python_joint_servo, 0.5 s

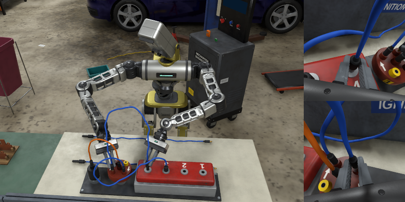R joints 74 60 -88 93 63 -24 22, 611 -254 153, 75 35 -56, 43 -90 1, 15. L joints 87 12 -103 84 34 -44 73, 599 -75 170, 72 -40 -56, -48 -88 0, 19. Torso joints 403. Base. Camera 1490 17 1185, -81 -6 -58, -6 100 -2
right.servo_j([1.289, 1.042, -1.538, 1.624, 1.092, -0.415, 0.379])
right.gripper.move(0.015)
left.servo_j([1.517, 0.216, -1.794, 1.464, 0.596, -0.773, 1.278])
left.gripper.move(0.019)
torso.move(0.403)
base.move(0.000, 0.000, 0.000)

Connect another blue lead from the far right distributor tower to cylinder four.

right.servo_j([1.251, 1.006, -1.553, 1.568, 1.086, -0.388, 0.370])
right.gripper.move(0.000)
left.servo_j([1.439, 0.187, -1.818, 1.387, 0.534, -0.724, 1.299])
left.gripper.move(0.000)
torso.move(0.405)
